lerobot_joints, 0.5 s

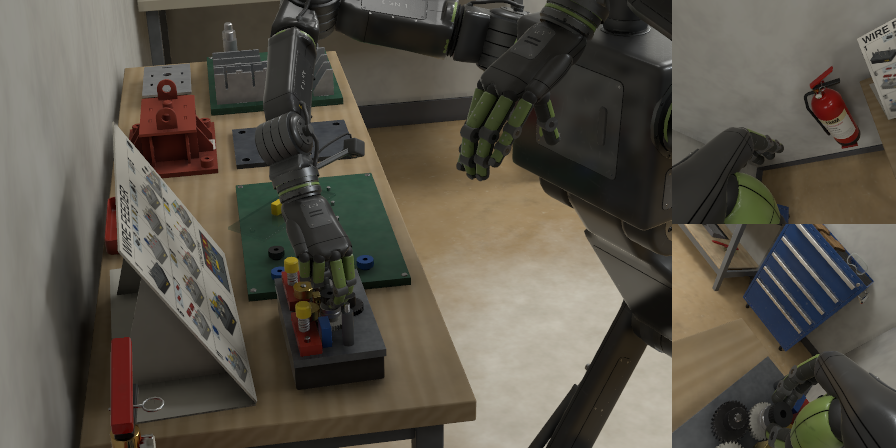R joints 108 38 -122 99 -50 38 131, 464 -85 968, 2 0 -100, 8 100 0, 21, tips 16 29 124, 24 63 125, 7 66 125, -10 42 57, -22 41 52. L joints 128 54 -80 113 95 -100 60, 403 211 1279, 0 0 -100, -100 0 0, 96, tips 15 12 123, 21 -106 124, 4 -106 125, -13 -107 122, -28 -104 102. Torso joints 447. Base. Camera 1109 1028 1766, -45 -76 -47, -85 53 -4
{"right_j1.pos": 107.6, "right_j2.pos": 37.9, "right_j3.pos": -122.2, "right_j4.pos": 98.9, "right_j5.pos": -50.4, "right_j6.pos": 37.6, "right_j7.pos": 130.9, "right_grip.pos": 21, "right_thumb_x.pos": 15.5, "right_thumb_y.pos": 29.0, "right_thumb_z.pos": 124.4, "right_index_x.pos": 23.6, "right_index_y.pos": 63.4, "right_index_z.pos": 125.4, "right_middle_x.pos": 6.6, "right_middle_y.pos": 65.7, "right_middle_z.pos": 125.5, "right_ring_x.pos": -10.1, "right_ring_y.pos": 42.4, "right_ring_z.pos": 56.9, "right_little_x.pos": -22.1, "right_little_y.pos": 41.4, "right_little_z.pos": 51.7, "left_j1.pos": 128.1, "left_j2.pos": 53.8, "left_j3.pos": -79.5, "left_j4.pos": 112.9, "left_j5.pos": 95.1, "left_j6.pos": -100.2, "left_j7.pos": 59.7, "left_grip.pos": 100, "left_thumb_x.pos": 15.0, "left_thumb_y.pos": 12.0, "left_thumb_z.pos": 123.1, "left_index_x.pos": 21.1, "left_index_y.pos": -105.6, "left_index_z.pos": 124.2, "left_middle_x.pos": 4.0, "left_middle_y.pos": -106.2, "left_middle_z.pos": 125.3, "left_ring_x.pos": -12.5, "left_ring_y.pos": -106.9, "left_ring_z.pos": 121.5, "left_little_x.pos": -28.1, "left_little_y.pos": -104.4, "left_little_z.pos": 102.2, "t1.pos": 447.3, "forward.pos": 0.0, "left.pos": 0.0, "turn_left.pos": 0.0}

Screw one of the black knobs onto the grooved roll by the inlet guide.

{"right_j1.pos": 95.3, "right_j2.pos": 22.7, "right_j3.pos": -107.5, "right_j4.pos": 70.1, "right_j5.pos": -44.3, "right_j6.pos": 85.3, "right_j7.pos": 73.0, "right_grip.pos": 30, "right_thumb_x.pos": 14.8, "right_thumb_y.pos": 25.3, "right_thumb_z.pos": 124.3, "right_index_x.pos": 23.6, "right_index_y.pos": 68.6, "right_index_z.pos": 125.5, "right_middle_x.pos": 6.6, "right_middle_y.pos": 69.5, "right_middle_z.pos": 125.4, "right_ring_x.pos": -10.1, "right_ring_y.pos": 42.4, "right_ring_z.pos": 59.3, "right_little_x.pos": -21.1, "right_little_y.pos": 40.9, "right_little_z.pos": 54.2, "left_j1.pos": 128.2, "left_j2.pos": 53.9, "left_j3.pos": -79.5, "left_j4.pos": 112.9, "left_j5.pos": 95.1, "left_j6.pos": -100.3, "left_j7.pos": 59.7, "left_grip.pos": 100, "left_thumb_x.pos": 15.0, "left_thumb_y.pos": 12.0, "left_thumb_z.pos": 123.1, "left_index_x.pos": 21.1, "left_index_y.pos": -105.6, "left_index_z.pos": 124.2, "left_middle_x.pos": 4.0, "left_middle_y.pos": -106.2, "left_middle_z.pos": 125.3, "left_ring_x.pos": -12.5, "left_ring_y.pos": -106.9, "left_ring_z.pos": 121.5, "left_little_x.pos": -28.1, "left_little_y.pos": -104.4, "left_little_z.pos": 102.2, "t1.pos": 447.3, "forward.pos": 0.0, "left.pos": 0.0, "turn_left.pos": 0.0}
